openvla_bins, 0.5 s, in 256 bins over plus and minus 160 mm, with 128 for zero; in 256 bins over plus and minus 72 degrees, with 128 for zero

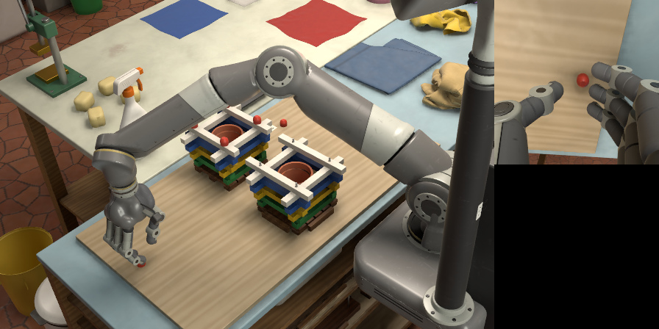R -251 189 1620, 10 76 64, -69 52 -51, 33, tips 0 -30 175, 30 27 178, 0 27 178, -30 27 178. Base. Camera 1244, -9 -76 -64

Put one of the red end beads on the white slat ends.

120 137 131 128 128 128 55 128 128 128 128 128 128 128 128 128 128 128 128 128 128 128
